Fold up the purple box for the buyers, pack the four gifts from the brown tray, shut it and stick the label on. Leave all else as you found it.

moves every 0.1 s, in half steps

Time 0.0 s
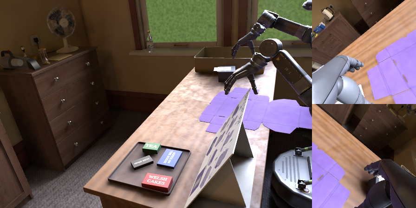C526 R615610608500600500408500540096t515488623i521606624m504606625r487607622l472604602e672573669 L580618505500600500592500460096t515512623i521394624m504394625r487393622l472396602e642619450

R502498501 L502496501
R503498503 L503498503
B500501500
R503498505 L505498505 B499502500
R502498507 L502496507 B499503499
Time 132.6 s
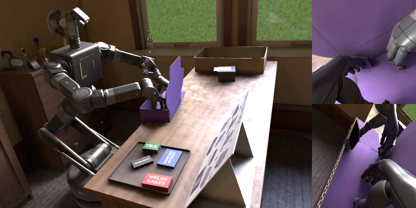C526 R486662559501600500554500584046t515516625i521578625m504578625r488578622l472580609e400615521 L496657590493598481405500532088t515505624i521402626m504402625r488401621l472402606e469627685

L495500482t502501500
hold
Ri500503500 L503498505
L516494542m500499501
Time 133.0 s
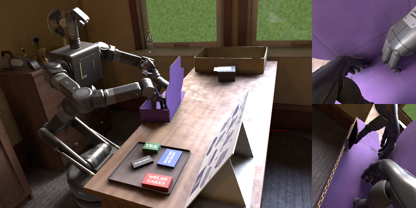C526 R486662559501600500554500584046t515516625i521578625m504578625r488578622l472580609e401615521 L495657588494598481405500532088t516505624i521402626m504402625r488401621l472402606e469628683

L528490580
Ri500502500 L536488603t500501500
Rt499504500 L530484602498500499500t499501500e490482599
Ri500502501 L512478586495498488500t499500500e483484593
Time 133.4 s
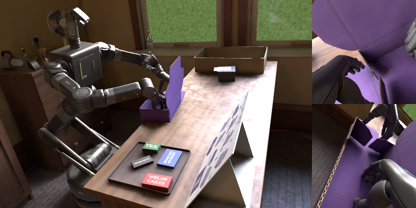C526 R486662559501600499554500584046t515516625i521578625m504578625r488578622l472580609e401615521 L501655606494598480405501532089t516506624i521402626m504401626r488401621l472402606e467626700

Ri500502501 L493470573492494475500m500500499e477490585
Ri500502501 L475466560490492468500e471494577
Rt498504499 L470466556488492468500
L469468552489492466500
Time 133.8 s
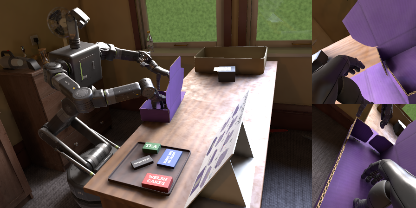C526 R486662559501600500554500584046t515516625i521578625m504578625r488578622l472580609e401615520 L498648619515595473406522527089t516505624i521402626m504401625r488401621l472402606e461624716

L468474549489492466500
L464492542491494464500
Rt498505500 L461510535491494464500
L459524530493494465500
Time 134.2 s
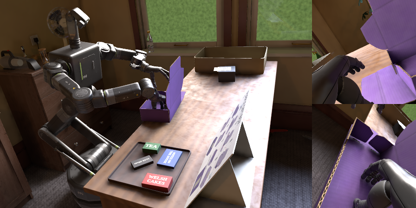C526 R486662559501600500554499584047t515515624i521577625m504578625r488578622l472580609e400615520 L492645628539586468414547520089t515505624i521402625m504401625r488401621l472402606e453626727

L459528528493494465500
L460532526492494462500
L460530526492494462500
L460530526492496462500e462526519
